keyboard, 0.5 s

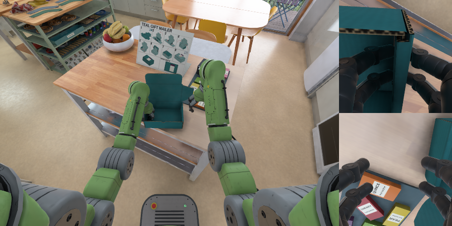R 161 597 453, 0 100 7, -100 0 0, 63, tips 18 -39 146, 18 40 147, -18 40 146, -18 -40 146. L -134 704 464, 0 99 11, -100 0 0, 4, tips 19 13 145, 18 -7 143, -18 -8 144, -18 12 144. Base. Head 0 55. Camera 731, 0 82 57, 100 0 0

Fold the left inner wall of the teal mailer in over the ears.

L> x4 B -12 -148 11.8
